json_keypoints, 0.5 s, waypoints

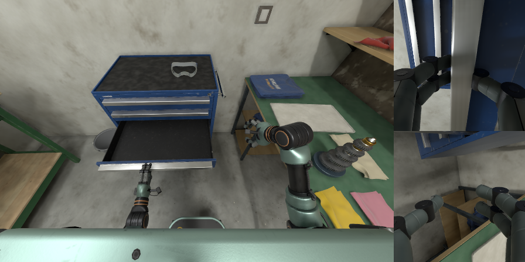R 499 -238 903, 63 16 -76, 78 -7 63, 40, tips 0 -29 145, 12 28 147, -12 28 147. L 403 252 732, 100 3 3, 3 -1 -100, 7, tips 0 10 144, 12 -14 145, -12 -14 146. Base. Head 0 52. Camera 127 0 1386, 62 0 -78, 0 -100 0
{"right": {"points": [423.6, -256.6, 993.9, 475.8, -235.7, 883.7, 522.4, -239.8, 921.4], "thumb": [0.0, -29.0, 145.4], "index": [11.5, 28.2, 146.6], "middle": [-11.5, 28.1, 146.5]}, "left": {"points": [283.5, 248.5, 728.7, 403.8, 251.8, 718.5, 403.1, 252.0, 745.4], "thumb": [0.0, 10.1, 143.5], "index": [11.5, -13.9, 145.4], "middle": [-11.5, -13.9, 145.8]}, "base": [0.0, 0.0, 0.000], "head": [0.001, 0.900]}

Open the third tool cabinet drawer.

{"right": {"points": [423.4, -256.7, 993.9, 475.4, -235.7, 883.6, 522.5, -239.8, 921.7], "thumb": [0.0, -29.3, 145.4], "index": [11.5, 28.3, 146.5], "middle": [-11.5, 28.6, 146.6]}, "left": {"points": [270.6, 247.5, 729.6, 390.6, 250.7, 719.8, 390.5, 250.8, 739.8], "thumb": [0.0, -13.8, 129.6], "index": [11.5, 8.3, 135.4], "middle": [-11.5, 10.2, 134.1]}}
